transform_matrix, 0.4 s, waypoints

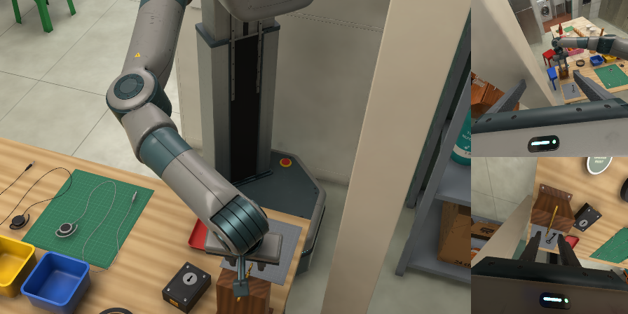R 681 -370 152, -30 22 -93, -59 -80 0, 44. L 480 -16 572, 60 -60 -53, -75 -65 -11, 128. Camera 1221 -659 1064, -63 31 -71, 44 90 0
right matrix: 0.744 -0.595 -0.304 0.681 -0.553 -0.804 0.220 -0.370 -0.375 0.004 -0.927 0.152; gripper: 0.044
left matrix: 0.277 -0.752 0.598 0.480 -0.461 -0.650 -0.603 -0.016 0.843 -0.109 -0.527 0.572; gripper: 0.128

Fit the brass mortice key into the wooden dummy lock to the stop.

right matrix: 0.770 -0.619 -0.152 0.682 -0.612 -0.785 0.095 -0.367 -0.178 0.020 -0.984 0.150
left matrix: 0.276 -0.752 0.599 0.480 -0.461 -0.650 -0.604 -0.015 0.843 -0.109 -0.526 0.572
